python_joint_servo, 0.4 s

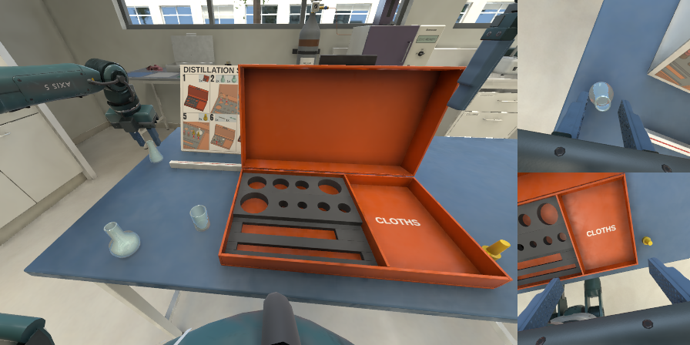R joints -15 137 42 91 -43 104 -149, 379 -296 282, 0 0 -100, 0 -100 0, 110. L joints 119 48 -124 68 -75 73 -156, 598 407 73, 27 6 -96, 17 -99 -1, 40. Torso joints 257. Base. Head 5 38. Camera 115 7 348, 79 7 -61, 9 -100 0
right.servo_j([-0.261, 2.383, 0.733, 1.593, -0.757, 1.809, -2.599])
right.gripper.move(0.110)
left.servo_j([2.080, 0.837, -2.157, 1.186, -1.315, 1.278, -2.715])
left.gripper.move(0.040)
torso.move(0.257)
base.move(0.000, 0.000, 0.000)
head.move(0.086, 0.662)

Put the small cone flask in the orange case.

left.servo_j([2.076, 0.842, -2.156, 1.185, -1.312, 1.275, -2.711])
left.gripper.move(0.034)
head.move(0.084, 0.661)
